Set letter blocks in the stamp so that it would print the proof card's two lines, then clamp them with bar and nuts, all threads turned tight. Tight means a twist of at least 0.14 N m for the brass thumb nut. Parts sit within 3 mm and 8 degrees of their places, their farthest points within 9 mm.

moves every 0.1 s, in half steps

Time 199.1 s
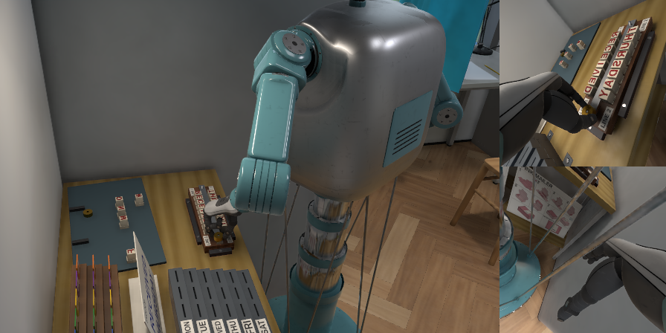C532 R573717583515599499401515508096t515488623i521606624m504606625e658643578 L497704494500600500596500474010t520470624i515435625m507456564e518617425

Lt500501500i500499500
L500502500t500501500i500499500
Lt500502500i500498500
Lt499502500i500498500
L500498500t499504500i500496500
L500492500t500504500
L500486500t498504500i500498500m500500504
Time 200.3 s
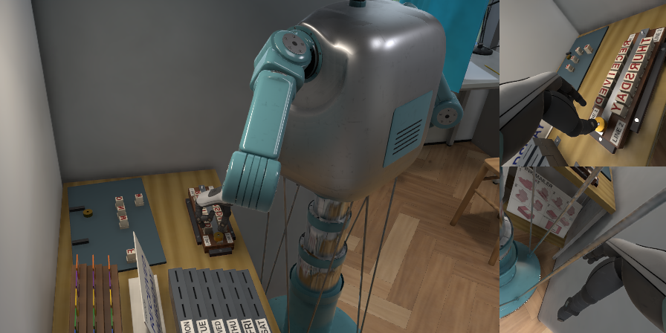C532 R573717583515599499401515508096t515488623i521606624m504606625e658643578 L490698496500600500598500478019t516477624i515429625m507457571e512615425

L399498523500478500500i500499500e460530526
L387500525500474500500m500500502e457536532
L383500527500474500500m500500502e456540538
L382498529500476502500e457540544
L382498529500476502500e458540548
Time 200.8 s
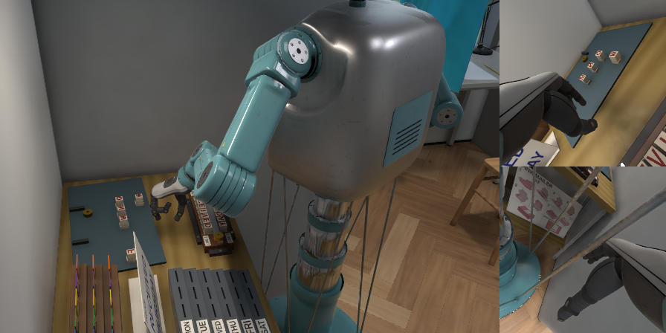C532 R573717583515599499401515508096t515488623i521606624m504606625e658643578 L460698503500600500600500501020t516477624i515428625m507457574e501624434

L383500527500474500500e459542555
L385500527500474500500e458542560
L385498527500474500500
L385498527500474502500
L383498527500474502500
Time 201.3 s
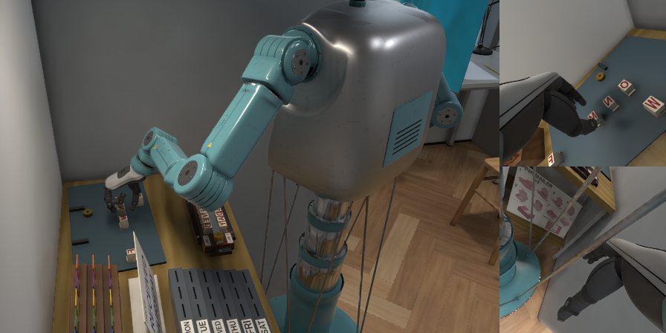C532 R573717583515599499401515508096t515488623i521606624m504606625e658643578 L429698510500600500597500525020t516477624i515428625m507457574e490635451

L384500529500476502500
L395508527500478502500
L412514521500482502500
L443512514500488502500
L471510508502494502500
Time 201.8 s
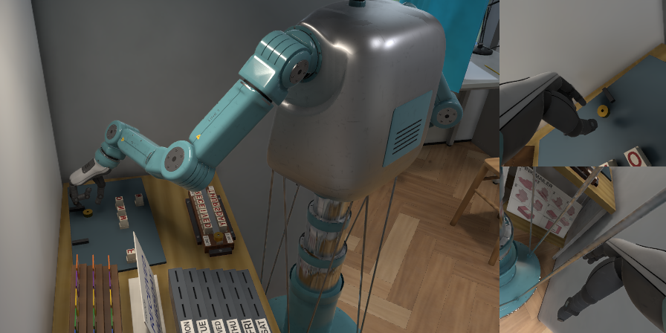C532 R573717583515599499401515508096t515488623i521606624m504606625e658643578 L406700515501600500591499541020t516477624i515428625m507457574e480640472

L490506500
L496502499500500502500
hold
hold
L497506508
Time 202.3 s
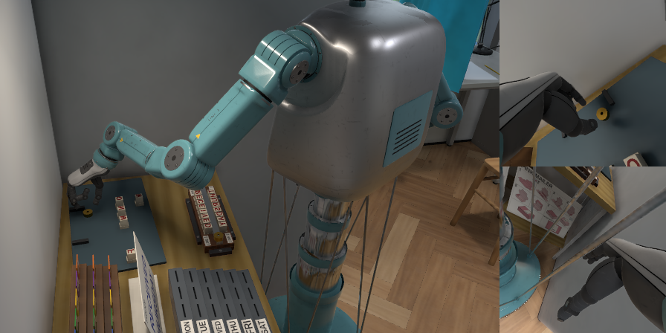C532 R573717583515599499401515508096t515488623i521606624m504606625e658643578 L405701515500600500591500541020t516477624i515428625m507457574e479640474

L494514515
L493524517
L496530514
L497530504
L500526502
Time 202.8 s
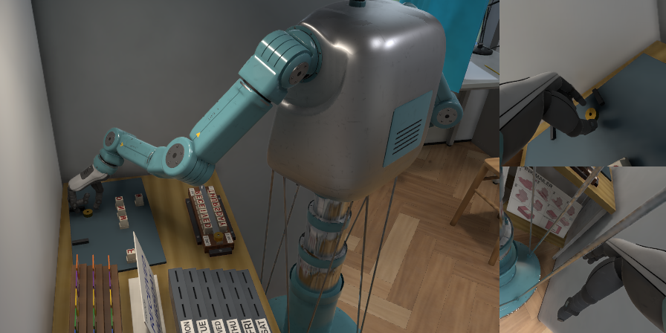C532 R573717583515599499401515508096t515488623i521606624m504606625e658643578 L404708518500600500591500541020t516477624i515428625m507457574e479641479

L500518500
L500512500
hold
L500502500
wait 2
L500502500t499496500i500505500
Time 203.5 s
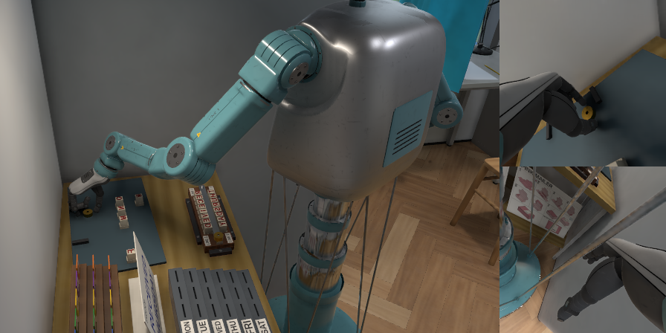C532 R573717583515599499401515508096t515488623i521606624m504606625e658643578 L404710518500600500591500541020t516477624i515428625m507457574e480642481

Lt499490500i500511500
L500502500t500498500i501503500
Lt500493499i501507498m500500498
Lt501489497i502512496m500500497
L500500500t501487497i502513497
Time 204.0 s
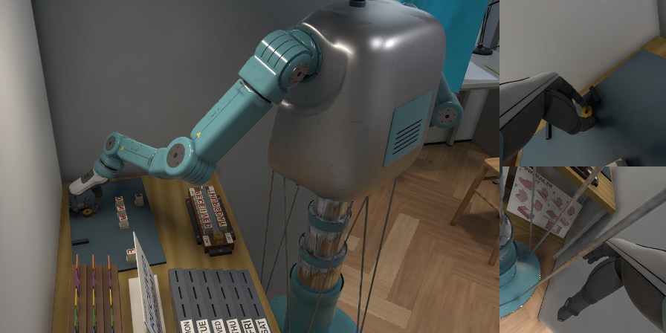C532 R573717583515599499401515508096t515488623i521606624m504606625e658643578 L404710518500600500591500541010t515471624i516436625m507457572e480642481

L500492500m500500497
L500484500m500500497e494492489
L500466500m500500497
L500450500m500500497
L502448500
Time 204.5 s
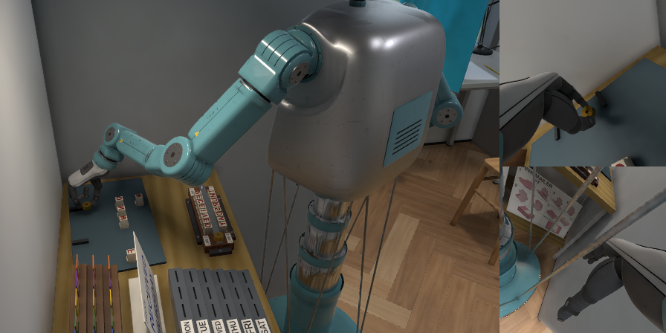C532 R573717583515599499401515508096t515488623i521606624m504606625e658643578 L404702519500600500591500541009t515471624i516436625m507457568e478640478

L506452503m500500497
L525470512500498500500
L550486520500496500500m500500497
L578496532500494500500
L597500541500492500500
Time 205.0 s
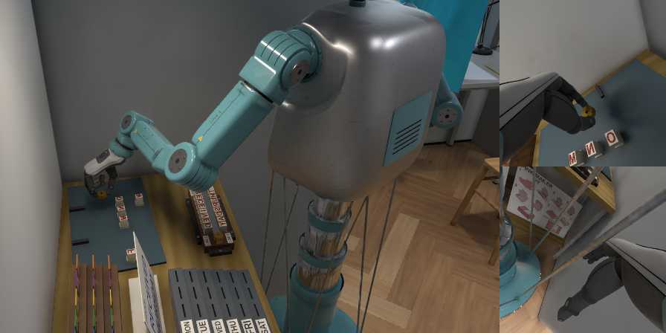C532 R573717583515599499401515508096t515488623i521606624m504606625e658643578 L417696524499600500590500544009t515471624i516436625m507457564e482642475

L608502547500490498500m500499499e537528510
L610500547500492498500e536528516
L610500547498492500500e539530522
L612500547498492500500e544530531
L612500547500490498500e545530535
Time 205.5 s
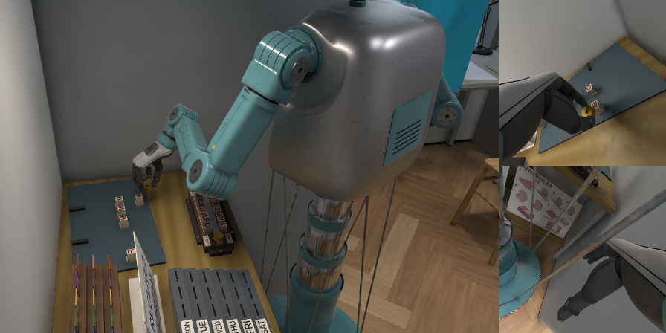C532 R573717583515599499401515508096t515488623i521606624m504606625e658643578 L447696536499600500586501551010t515471624i516436625m507456563e492650479

L610500547500490498500e547528537
L610502547500492498500e550526542
L608502547500492500500e562524546
L601508544500492500500e582526549
L587514537500494500500e586522545
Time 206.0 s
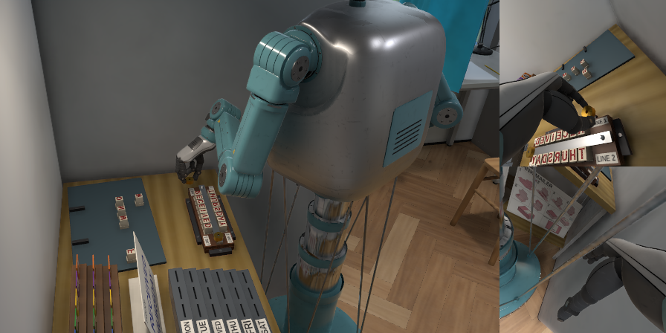C532 R573717583515599499401515508096t515488623i521606624m504606625e658643578 L475698548500600500582500558010t515471624i516436625m507456563e509657490

L559514525e560512529
L530510513498498498500
L510506503
hold
L500500500t503488497i501511497m500499499
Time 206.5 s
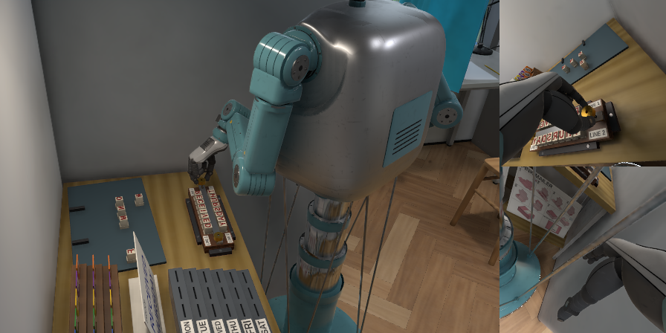C532 R573717583515599499401515508096t515488623i521606624m504606625e658643578 L481699551500600500581500559010t515471624i516436625m507456563e517658495

hold
hold
L500504500
L502508500t500489497
L502510500
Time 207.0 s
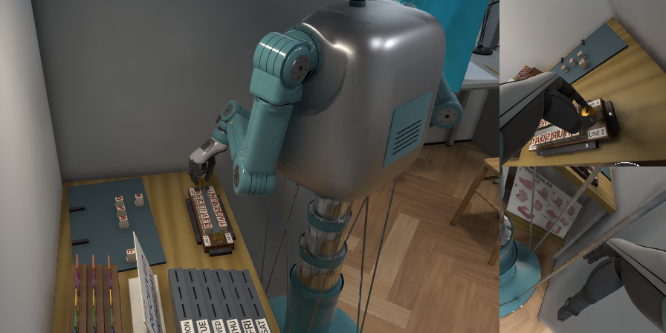C532 R573717583515599499401515508096t515488623i521606624m504606625e658643578 L481701551500600500581500559010t517470624i516435625m507455562e517658495

L500510500
L500510500
L500508500
L500508500
L500508500502504502500
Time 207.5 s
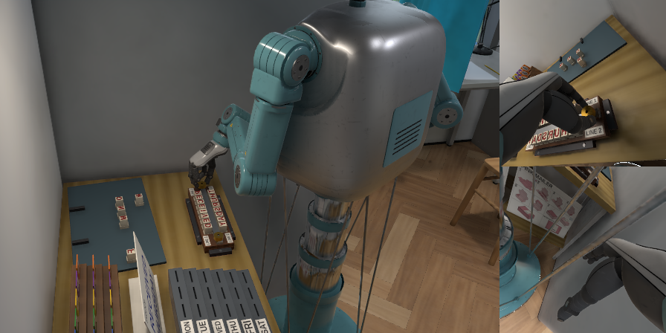C532 R573717583515599499401515508096t515488623i521606624m504606625e658643578 L481703551500600500581500558010t516470624i516435625m507455562e518658495

L500504500502520502500
L500500500500536500500
L500502500500546498500
L500502500500544500500
L500500500500528500500
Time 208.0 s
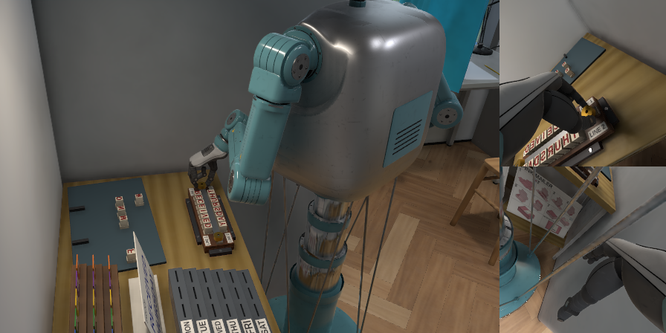C532 R573717583515599499401515508096t515488623i521606624m504606625e658643578 L481703551500600500596500529010t517470624i516435625m507455562e514658486

hold
Lt499489497
hold
Lt499492498i501509498
Lt500497499i500503499
L502502500t501501500i500499500
Lt501501500i500499500
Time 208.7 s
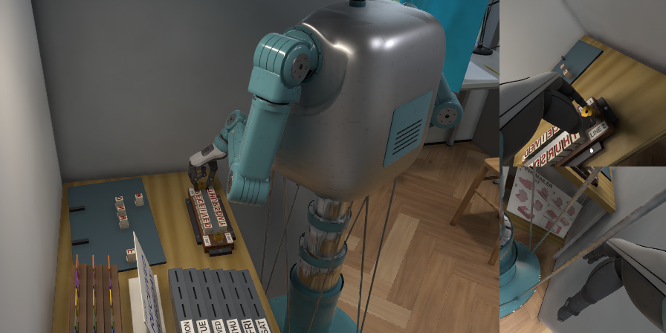C532 R573717583515599499401515508096t515488623i521606624m504606625e658643578 L481703551500600500596500527012t516471624i515434625m507455562e513657485

L504500503t501502500i501498500
L508496503t500503500i500498500
L512492504t500505500i500496500m500501502
Lt499504500m500501506
L504496501t499503500i500498499
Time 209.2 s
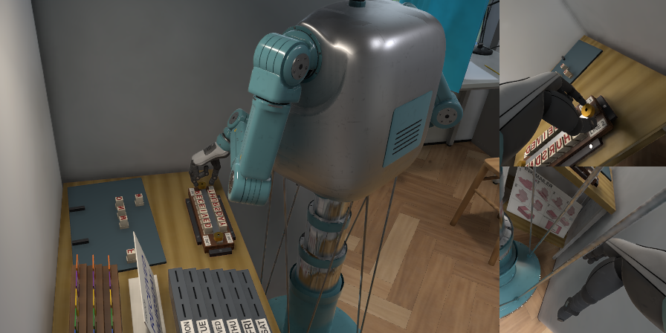C532 R573717583515599499401515508096t515488623i521606624m504606625e658643578 L483702551500600500596500527019t516476624i515427626m507456564e514658485

L500498500i500500499m500500506e492498499
Lt499501500i500501499m499500506
Li500502500m499500505
L502500502m500501504
L503500519m500500502
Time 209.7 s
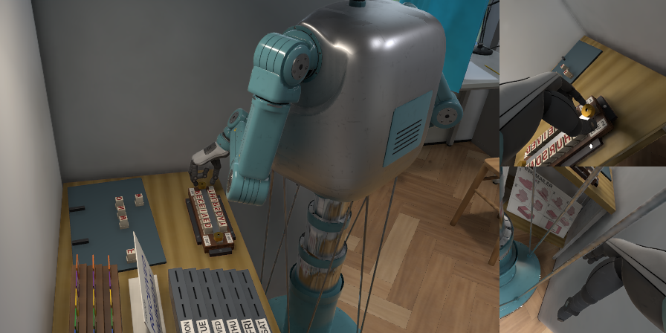C532 R573717583515599499401515508096t515488623i521606624m504606625e658643578 L483702551500600500596500527020t515477624i515427625m506456573e513657485

L509500534i500502500
L520500531
L532500517i500504500
L535500493
L530502472
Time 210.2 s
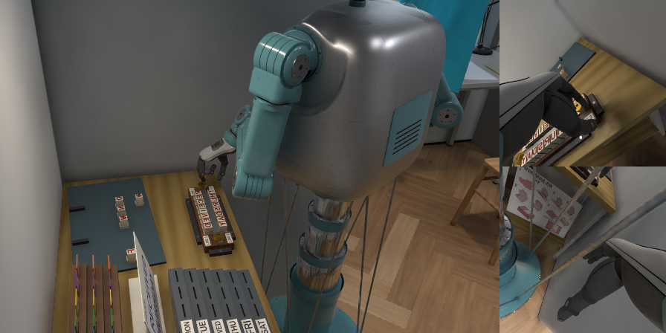C532 R573717583515599499401515508096t515488623i521606624m504606625e658643578 L489702557500600500596500527019t515477624i516429625m506456574e517658490

L514502458
L497502453
L479502464i499497500
L466502483i499495500e476494482
L465500507
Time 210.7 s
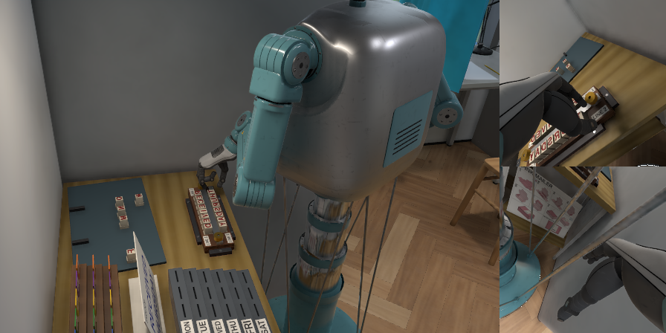C532 R573717583515599499401515508096t515488623i521606624m504606625e658643578 L487702548500600500596500527018t515477624i515432625m506456574e516657482

L468500527i500496501
L482500542i500497501
L501500547
L521502536i501503500
L534500517
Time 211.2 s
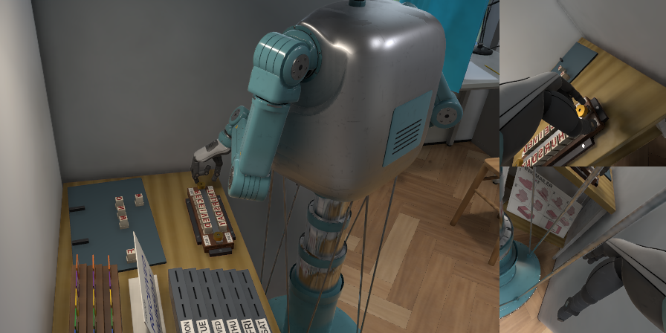C532 R573717583515599499401515508096t515488623i521606624m504606625e658643578 L485702556500600500596500528022t515477624i515424626m506456574e514658490

L538500492i501505499
L530502472i500506499
L515502456
L499502453
L481502467e482496469
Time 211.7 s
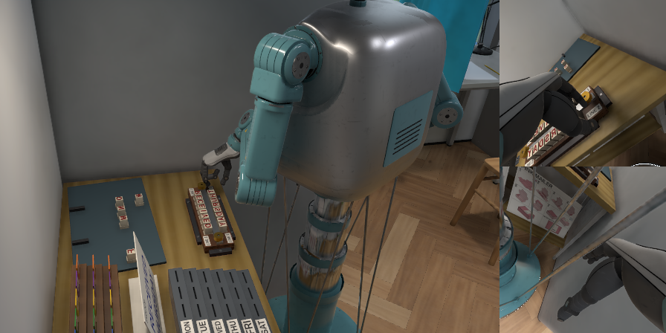C532 R573717583515599499401515508096t515488623i521606624m504606625e658643578 L490702550500600500596500527018t515477624i516433625m506456574e518658483

L468502485i499497500
L462500508
L468500527i499496501
L484500542i500496501
L503500547
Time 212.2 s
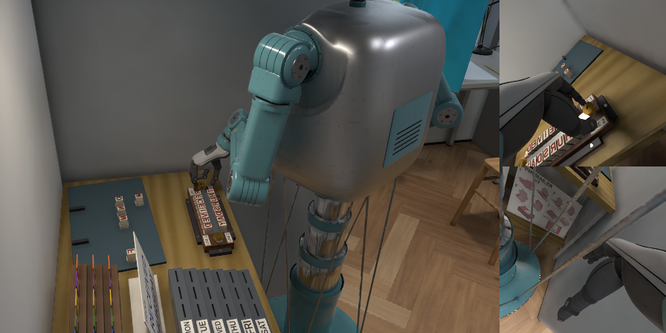C532 R573717583515599499401515508096t515488623i521606624m504606625e658643578 L483702552500600500596500528021t515477624i514425626m506456574e513658486

L521500536i501503500
L534500517
L537502494i501505499
L532502473
L517502456i499504499
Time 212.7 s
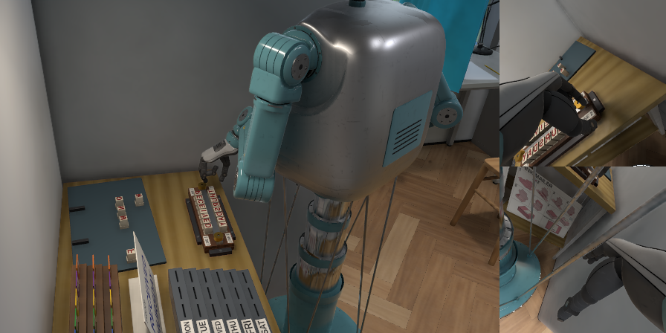C532 R573717583515599499401515508096t515488623i521606624m504606625e658643578 L490702555500600500596500527019t515477624i516431625m506456574e517658488

L499502453
L479502466i499498501e482494469
L466502485i499497501
L464500509
L470500528i500497500
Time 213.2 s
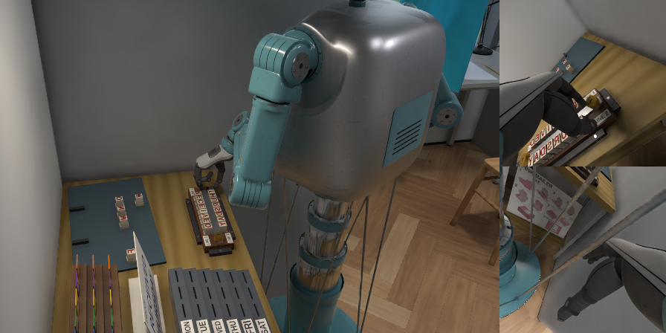C532 R573717583515599499401515508096t515488623i521606624m504606625e658643578 L485703548500600500596500528019t515477624i515430625m506456574e514657482

L484500542i500498500
L501500547
L521500534
L534500515
L536502491i500502500
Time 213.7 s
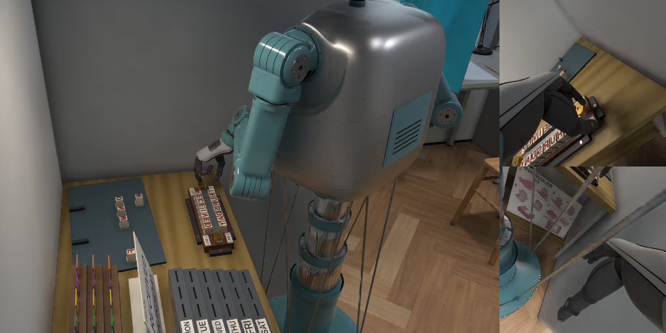C532 R573717583515599499401515508096t515488623i521606624m504606625e658643578 L487702557500600500596500527021t515477624i515426626m506456574e515658491

L530502472i500503500
L517502456
L499502453e493494454
L479502466
L466502483i499496500
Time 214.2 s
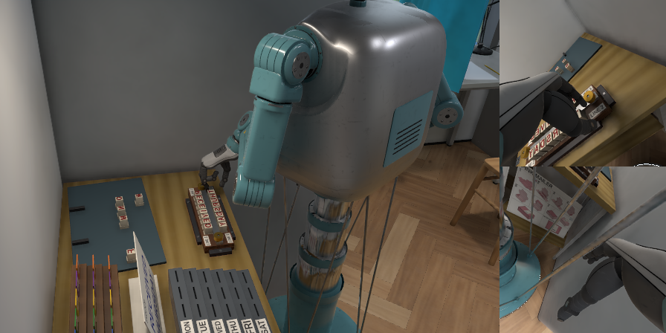C532 R573717583515599499401515508096t515488623i521606624m504606625e658642578 L489703549500600500596500527018t515477624i515432625m506456574e516657482

L465502507
L468500523i499496500
L478500523i500496501
hold
L499500504i501500500
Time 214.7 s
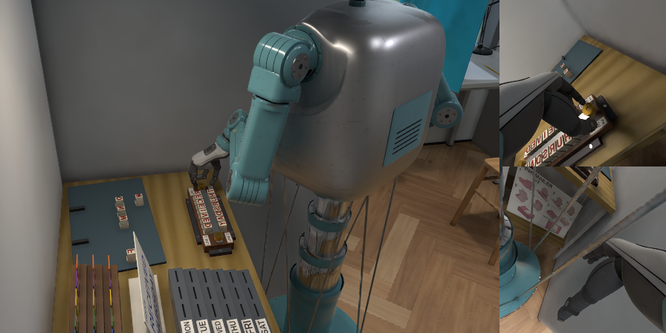C532 R573717583515599499401515508096t515488623i521606624m504606625e658643578 L483703551500600500596500528021t515477624i515426626m506456574e513657485

Li501502500
L501500504
L503500521i500503500
L509500534i500504500
L522502532
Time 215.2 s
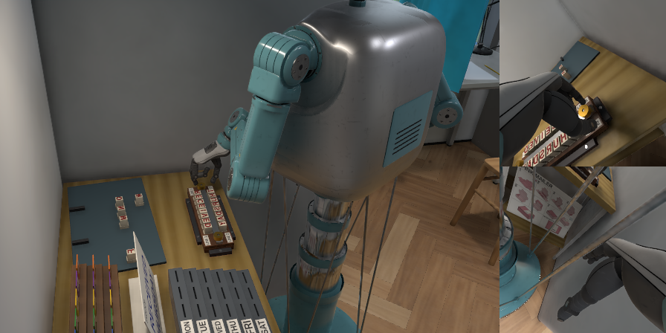C532 R573717583515599499401515508096t515488623i521606624m504606625e658643578 L483703555500600500596500528022t515477624i515425626m506456574e514658489

L532502517i500506499
L536502491
L533500471i500505499e510502471
L521498455
L505496450i500499500e511496451
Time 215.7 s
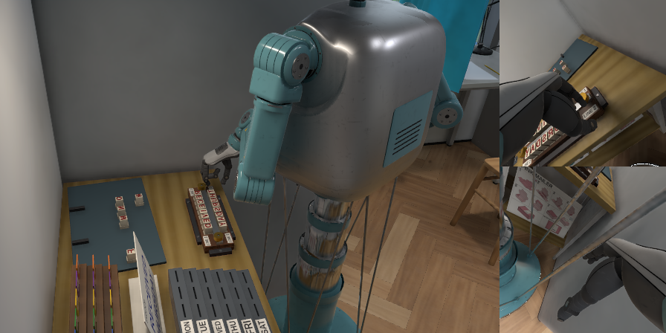C532 R573717583515599499401515508096t515488623i521606624m504606625e658643578 L491703552500600500596500527018t515477624i515431625m506456574e517658485

L480498461i500498500e512496461
L459500480e497496481
L450502509
L455506530500498500500
L474504526500486500500
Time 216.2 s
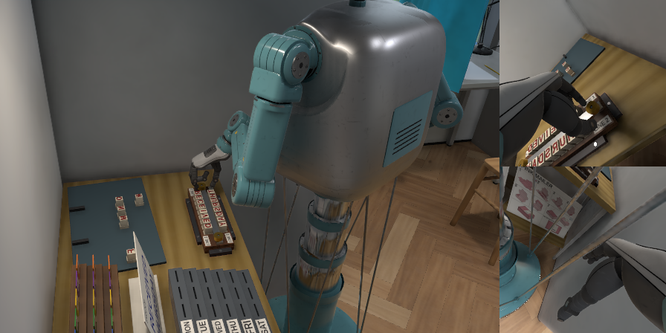C532 R573717583515599499401515508096t515488623i521606624m504606625e658642578 L482703549500600500596500528019t515477624i515429625m506456574e516658484

L492504511500470500500
L500504502500458500500
L500502500500454502500
L500502500500456502500
L500502500500462500500
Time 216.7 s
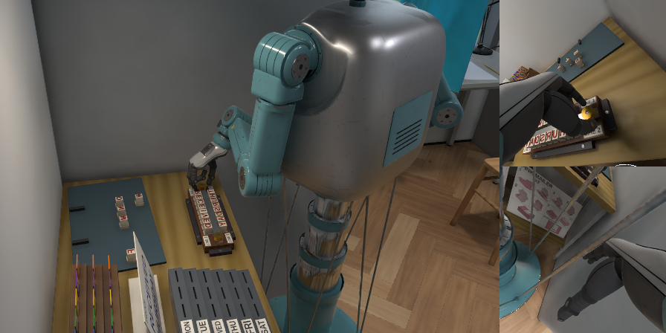C532 R573717583515599499401515508096t515488623i521606624m504606625e658643578 L481704551500600500580500559019t515477624i515429625m506456574e521659495

L500500500500478500500
hold
hold
L500502498t500498500i500501500
Lt500496500i500504500
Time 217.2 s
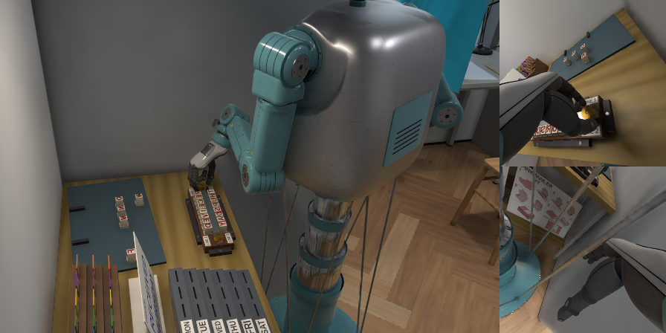C532 R573717583515599499401515508096t515488623i521606624m504606625e658643578 L481704551500600500574500567018t515477624i515430625m506456574e522658498

L498502498t500496500
Lt500496500i500504500
L500500500500506500500t500497500i500504500
L500500500500514500500t500501500i499500500e488502484
L500500500500538500500t500495499i500504499m500500499
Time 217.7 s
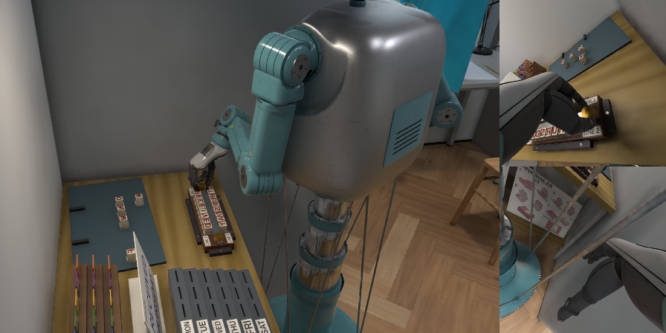C532 R573717583515599499401515508096t515488623i521606624m504606625e658643578 L481704551500600500579500561013t515473624i515434625m506456574e521659496

L500500500500562500500t501487496i502512496m500500497
L500500500500574500500t502478493i503521493
L500500500500578500500m500500497e453486422
L500500500500578500500m500500497
L500500500500576500500m500500497
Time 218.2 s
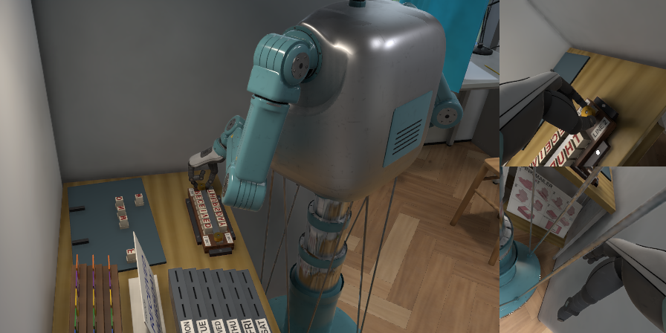C532 R573717583515599499401515508096t515488623i521606624m504606625e658643578 L481704551499600500600501497009t516470624i515436625m506456570e511656478

L500500500500576498500m500500497
L500500500500572498500m500500497e434460439
L500500500500546500500
Lt499481494m500500497
hold
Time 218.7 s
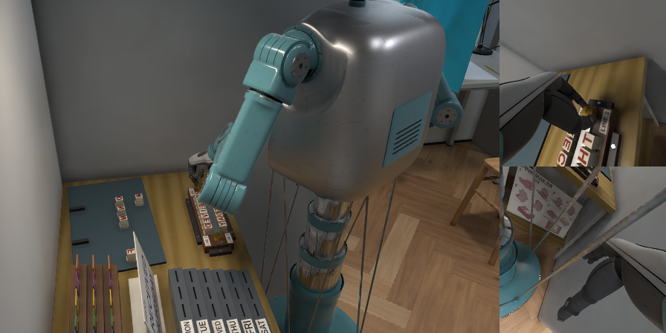C532 R573717583515599499401515508096t515488623i521606624m504606625e658643578 L481704551499600499590500457009t518470624i515436625m506456566e500649467

Lm500500497
Lt498486496i503515496
L500498500t499495499i501505499m500500501
Lt500501500i500499500
Lt500501500i500499500
L500498500500494498500t500502500i500498500
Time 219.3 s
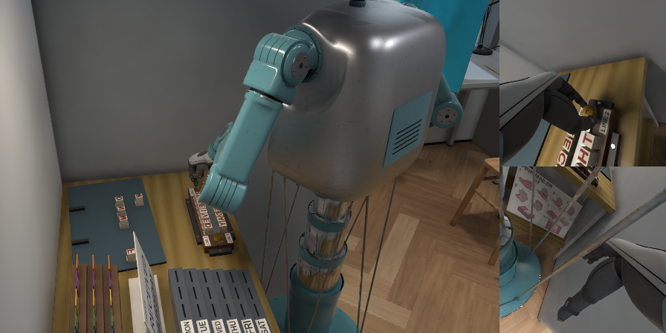C532 R573717583515599499401515508096t515488623i521606624m504606625e658643578 L481704551500600500590500457012t519472624i515434625m506456565e500649466

L498498500500456500500t500502500i500498500
L498500502502416500500t500503500i500497500
L502500502500398500500i500499500e577542591
L502500500500394500500t500501499
L500500500498392502500t499501500i500499500m500500503
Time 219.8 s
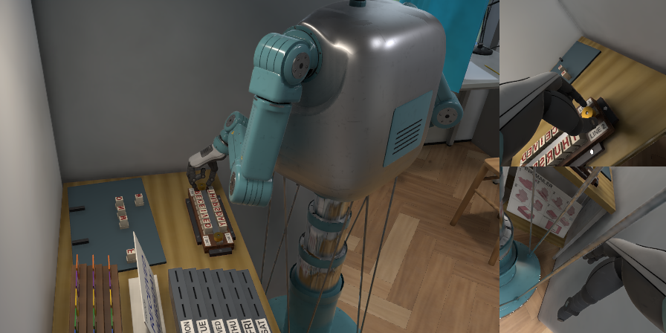C532 R573717583515599499401515508096t515488623i521606624m504606625e658643578 L481704551500600501594499534016t518475624i515432625m506456565e515657483

L500500498498398500500t498502500m500500506
L502500498498436500500i500498500m500500503e524502566
L502500500498476502500t498501500m500500502
L500500500500496502500m500500502
hold
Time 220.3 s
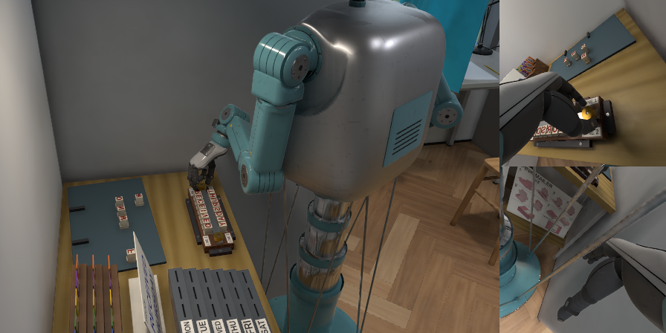C532 R573717583515599499401515508096t515488623i521606624m504606625e658643578 L481704550500600500574500567019t516477624i515430625m507456571e522659498

Lt499499500i500502500m500500504
Lt499497500i500504500
L500502500i500504500
Lt500497501i500504500
Lt500497501i500504500
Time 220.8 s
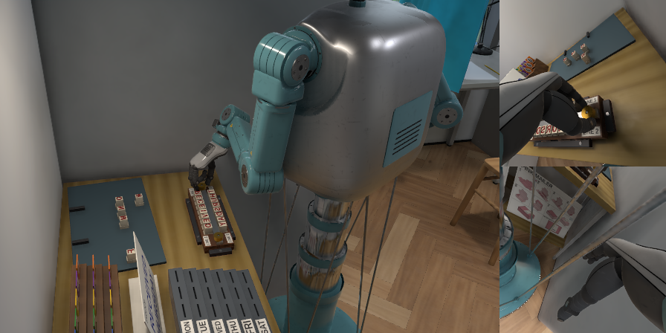C532 R573717583515599499401515508096t515488623i521606624m504606625e658643578 L481704551500600500574500567014t515474624i515434625m507456574e522659498

L500500500500506500500i500504500
L500500500500514500500t500499500i500501500
L500500500500534500500t501489497i502511497m500500499
L500500500500552500500t502479493i504521493m500500497
L500500500500560500500t502475491i504525490e467494438
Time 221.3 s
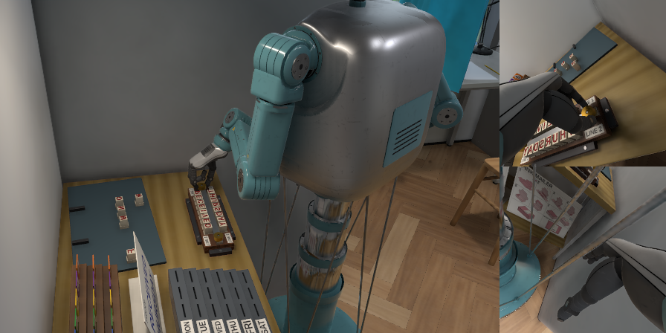C532 R573717583515599499401515508096t515488623i521606624m504606625e658643578 L481704551500600500590500543009t518471624i516436625m507456572e519659491

L500500500500562500500t500477492i503523491m500500497
L500500500500564500500t498477492i503524491m500500497
L500500500500560498500t497478492i504523491m500500497
L500500500500538498500t496479493i504522492m500500497
Lt496480493i504521492m500500497
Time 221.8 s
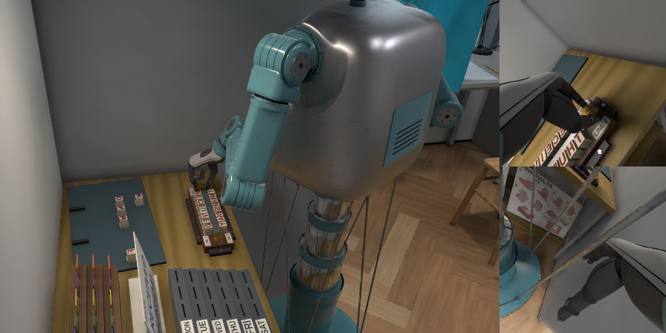C532 R573717583515599499401515508096t515488623i521606624m504606625e658643578 L481704550500600500600500499009t519470624i515436625m507456568e511656477

Lt495482494i503519493m500500497
Lt494483495i503519494m500500497
L500500500500504500500t494484495i503518494m500500497
L500500500500524500500
L500500500500546500500t494485495i503517494m500499498e458480457
